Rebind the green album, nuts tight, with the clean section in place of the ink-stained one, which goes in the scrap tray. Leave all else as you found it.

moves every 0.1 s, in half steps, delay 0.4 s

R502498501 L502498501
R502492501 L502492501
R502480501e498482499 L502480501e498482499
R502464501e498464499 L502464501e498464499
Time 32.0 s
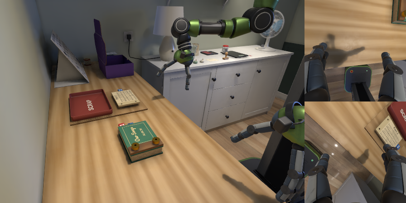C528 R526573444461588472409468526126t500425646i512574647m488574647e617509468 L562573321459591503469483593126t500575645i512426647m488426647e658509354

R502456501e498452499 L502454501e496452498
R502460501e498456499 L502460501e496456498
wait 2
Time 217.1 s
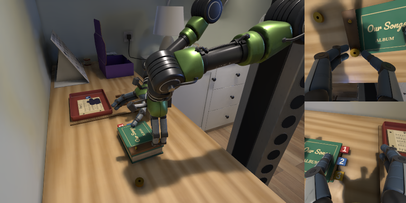C528 R475589395432556452438491578120t500431646i512568647m488568647e559500467 L505587358503600493470508595030t500524645i512477646m488477646e587503367

L496502498500392504500
L496504500501416503500
Rt500504501 L497502501501448503500
hold
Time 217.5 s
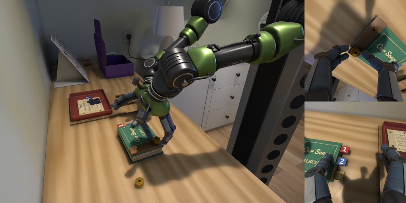C528 R475589395432556452438491578120t500431646i512568647m488568647e559500467 L506586358508600497411509544030t500524645i512477646m488477646e596503369

hold
L500500500
hold
hold
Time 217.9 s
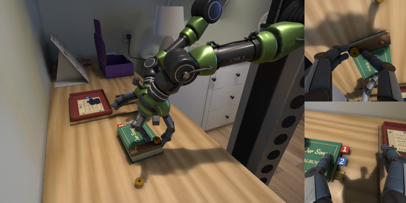C528 R475589395432556452438491578120t500431646i512568647m488568647e559500467 L505587357507600500400507501030t500524645i512477646m488477646e599503370

hold
hold
L500502500
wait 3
L498502499t500496500i500503500m500503500
L498502499498502499500t500489500i500511500m500511500
L498500499498504499500t500496499i500503500m500503500
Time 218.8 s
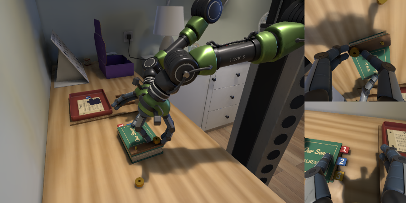C528 R475589395432556452438491578120t500431645i512568647m488568647e559500467 L505587358507600500400507499030t500524645i512477646m488477646e600503370

L500500500498508499500t500498500i500502500m500501500
L500500500500520500500t500500501i500505500m500499500
L500500500500536500500t500501500i500504500
Rt500505502 L501500503500566500500t500501500i500505500
L501500503500592500500t500495498i500503499m500503499
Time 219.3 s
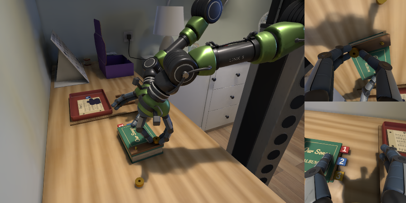C528 R475589395432556452438491578120t500431645i512568647m488568647e559500467 L505587357507600500400507500018t500517645i512483646m488482646e599503370

L500500504500614500500t500488496i500507497m500508498
L501500503502628501500t500482493i500512495m500512496
L501500503502638501500t500482493i500512495m500511496
L503500504502644501500t500482492i500513495m500511496
